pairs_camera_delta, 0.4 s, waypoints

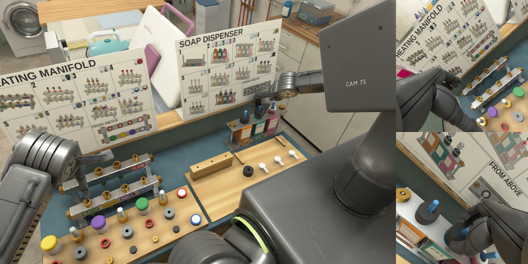R 247 -87 1024, -2 72 69, -46 -62 64, 32, tips 12 17 104, 17 61 106, 3 62 105, -10 55 102, -23 56 92. L -257 100 560, -1 72 69, 46 62 -64, 81, tips 13 10 103, 18 -89 104, 3 -90 105, -11 -90 102, -24 -88 86. Base. Camera 794, 1 -72 -69

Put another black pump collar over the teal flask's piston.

R: position x=+0 y=+0 z=+0 rotation rx=+0.0 ry=+0.0 rz=+0.1 grip=+3 thumb thumb_x=+0 thumb_y=-2 thumb_z=+0 index index_x=+0 index_y=+2 index_z=+0 middle middle_x=+0 middle_y=+1 middle_z=+0 ring ring_x=+0 ring_y=+2 ring_z=+0 little little_x=+0 little_y=+2 little_z=+0 | L: position x=+0 y=+0 z=+0 | base forward=+0 left=+0 turn_left=+0.0
